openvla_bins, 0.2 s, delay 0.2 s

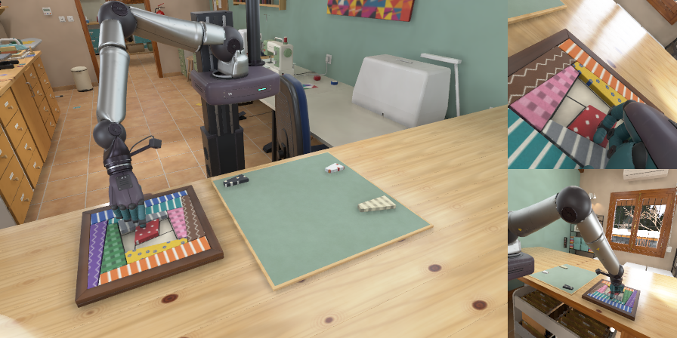R -293 137 796, 4 85 52, 44 45 -77, 17, tips 17 24 107, 17 68 108, 6 45 62, -10 43 56, -22 42 51. Base. Camera 536, -3 -86 -51

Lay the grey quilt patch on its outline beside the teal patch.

128 127 128 128 128 128 47 128 124 129 127 132 130 128 128 128 128 128 128 128 128 128 128 128 128
